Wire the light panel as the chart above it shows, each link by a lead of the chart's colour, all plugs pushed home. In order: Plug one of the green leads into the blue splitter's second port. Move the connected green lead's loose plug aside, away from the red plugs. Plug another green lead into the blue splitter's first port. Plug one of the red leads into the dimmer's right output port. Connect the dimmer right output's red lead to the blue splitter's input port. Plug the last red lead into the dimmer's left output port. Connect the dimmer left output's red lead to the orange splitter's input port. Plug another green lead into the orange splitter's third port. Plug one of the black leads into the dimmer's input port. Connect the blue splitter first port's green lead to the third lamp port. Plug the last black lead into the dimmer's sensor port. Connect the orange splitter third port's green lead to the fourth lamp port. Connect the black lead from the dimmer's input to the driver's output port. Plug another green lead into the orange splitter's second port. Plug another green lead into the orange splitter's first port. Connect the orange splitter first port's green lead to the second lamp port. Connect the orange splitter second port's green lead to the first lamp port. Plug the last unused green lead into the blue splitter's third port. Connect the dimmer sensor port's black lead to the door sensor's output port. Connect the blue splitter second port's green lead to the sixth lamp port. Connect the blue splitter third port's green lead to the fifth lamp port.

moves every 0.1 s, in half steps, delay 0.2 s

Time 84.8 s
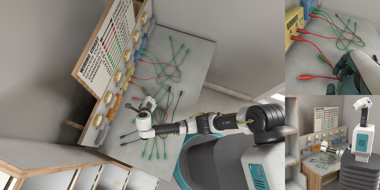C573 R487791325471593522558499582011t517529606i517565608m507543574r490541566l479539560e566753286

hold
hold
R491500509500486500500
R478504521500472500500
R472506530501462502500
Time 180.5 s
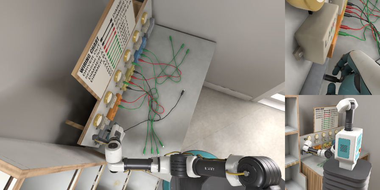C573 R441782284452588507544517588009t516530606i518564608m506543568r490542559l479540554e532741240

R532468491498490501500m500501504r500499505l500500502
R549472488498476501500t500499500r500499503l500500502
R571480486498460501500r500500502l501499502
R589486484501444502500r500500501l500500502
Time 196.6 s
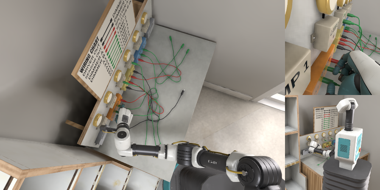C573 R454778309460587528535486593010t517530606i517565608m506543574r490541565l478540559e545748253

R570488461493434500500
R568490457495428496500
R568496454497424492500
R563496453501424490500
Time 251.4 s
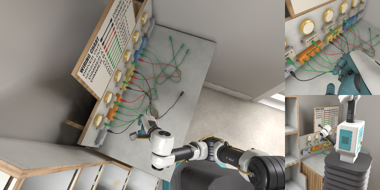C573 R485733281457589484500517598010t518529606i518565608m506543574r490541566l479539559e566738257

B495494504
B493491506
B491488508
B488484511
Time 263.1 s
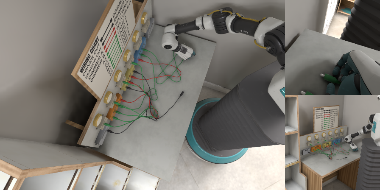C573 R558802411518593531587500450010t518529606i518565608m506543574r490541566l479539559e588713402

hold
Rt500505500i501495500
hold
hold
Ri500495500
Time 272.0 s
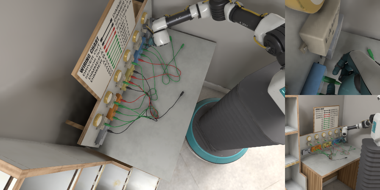C573 R496780415445583490538536585009t517530606i518565608m506543573r490539564l478540558e582695412

R557478422504548496500
R559486402496562496500r500501501l500499501
R557492386487572495500l501499501
R553496382482574496500
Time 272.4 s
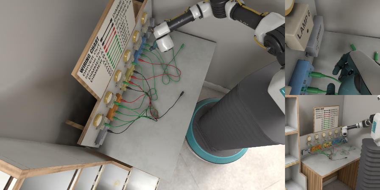C573 R506776404446584506560533573010t517530606i517565608m506543574r490540566l478540559e582697410

R549500383479576494500
R547504383477576492500
R545508383477576490500
R541510384479574488500
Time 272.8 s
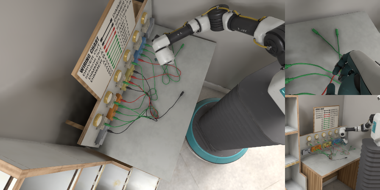C573 R516776384455587520587537533010t517530606i517565608m506543574r490540566l479539560e581710400

R539512386481574486500
R537516386480574484500
R536522388482574480500
R534526390486572475500
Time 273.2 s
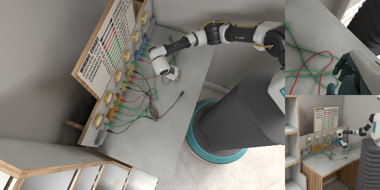C573 R524779363474593525594531484010t517530606i517565608m506543574r490540566l479539560e579720388

R536528394491568469500
R538530398495566464500
R536534414499556464500
R532538433501546468500
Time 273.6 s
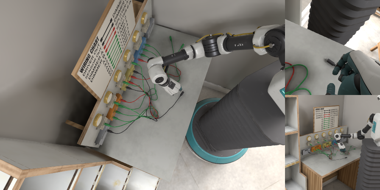C573 R531785343503597524581512442010t517530606i517565608m506543574r490540566l479539560e576727374

R526538457504532476500
R518534478506522483500
R511522493
hold
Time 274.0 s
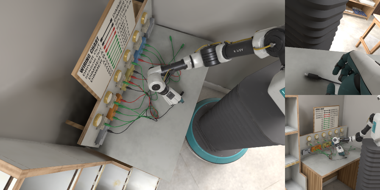C573 R537793334527593523565500424010t517530606i517565608m506543574r490540566l479539560e575729366

hold
hold
R515504511500492500500
R528512523500484500500
R539518532500478500500
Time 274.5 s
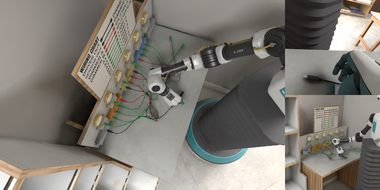C573 R538794334527593523564500423010t517530606i517565608m506543574r490540566l479539560e575730365

R539516532500478500500
R528518521
R513520509500492500500
R502520500500498500500
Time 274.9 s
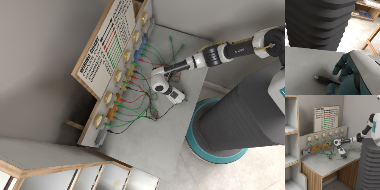C573 R544797340524593526574500432010t517530606i517565608m506543574r490540566l479539560e580731368

R500516496
R500510498
R502506498
hold
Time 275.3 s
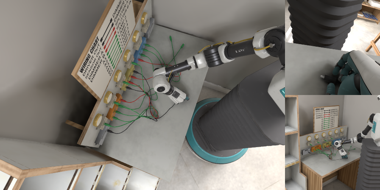C573 R545801340524593527575500434010t517530606i517565608m506543574r490540566l479539560e579731367

hold
Rt500505500i500495500
hold
hold
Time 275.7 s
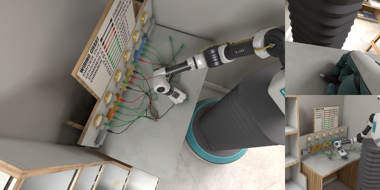C573 R545802340524593527575500434009t517530606i518564608m506543574r490540566l479539560e579731367

Ri501495500
Ri501495500
Rt500501500i501495500
Rt500499499i500499499
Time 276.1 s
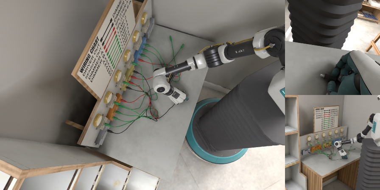C573 R545802340524593527575500434002t517534606i519559608m506543574r490540566l479539560e579731367

Rt501503498i501496497m500500497r500500497l500500498
Rt501507496i501494495
Rm500500497r500500497l501500497
Rt500506498i500495498m500500497r500500497
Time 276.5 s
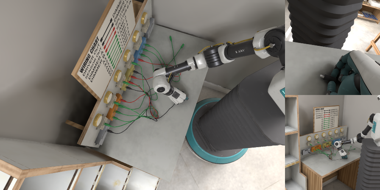C573 R545802340524593527575500434001t518534605i519557607m506543572r490540564l479539558e579731367

Rt500503499i500498500m500500497r500500497l501501497
Rm500500497r500500497
Rt500503499i500497499m500500497r500500497l500500498
Rm500500497r500500497l500500498
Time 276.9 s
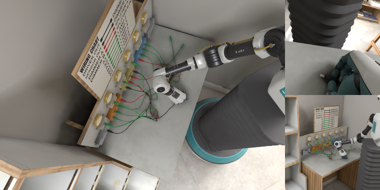C573 R545802340524593527575500434001t518535605i519557607m506543568r491540561l479540555e579731367

hold
R502494500i501496499m500500497r499501498l500501498
R502490500m500501498
R502480500t501505498i501495498m500501498
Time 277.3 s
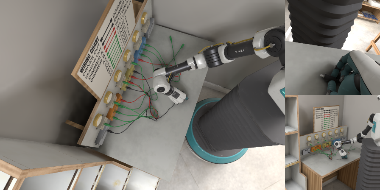C573 R545802340524593527575500434001t518535606i518557607m506543565r490540558l479540553e579731367

R502472498r500501499l500501499
R501466512500498502500
R499466536499496506500
R497462571497486510500m500501499r500502499
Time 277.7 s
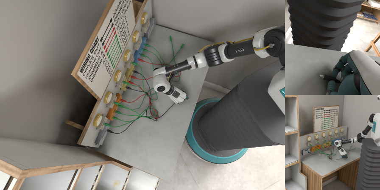C573 R545798340523593527575500434001t518535606i519557608m506544563r490541557l478541552e580731369

R497460599496472516500
R497458613498456518500
R497462617500444520500
R495466613504436518500i501495498
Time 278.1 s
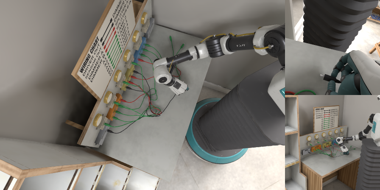C573 R544791357510596527584507446001t518535606i519557608m506545562r490543556l478542551e584726383

R492474607505434516500
R492478601507434511500
R489482597509434509500
R491486577509446505500
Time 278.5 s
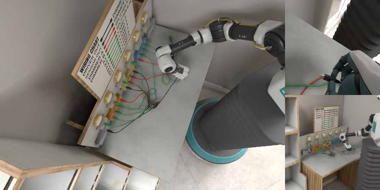C573 R541786377488595529597517485001t518535606i519557608m506545562r490543556l478542551e587716398

R496492543506470503500
hold
R502496500
R500496498
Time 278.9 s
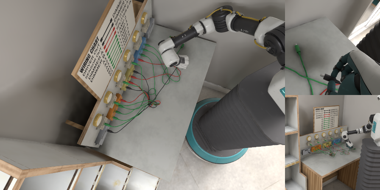C573 R540785388478593528598520509001t518535606i519557608m506545562r490543556l478542551e588711404

R500496498500500500500
hold
R497496512502490500500
R493494533504476500500
R489492553508462499500
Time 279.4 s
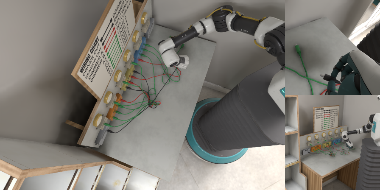C573 R540784388478593528598520509001t518535606i519557608m506545562r490543556l478542551e588710404

R488490565510454499500
R486490568510452499500
R488490563510454499500
R490492545508466499500
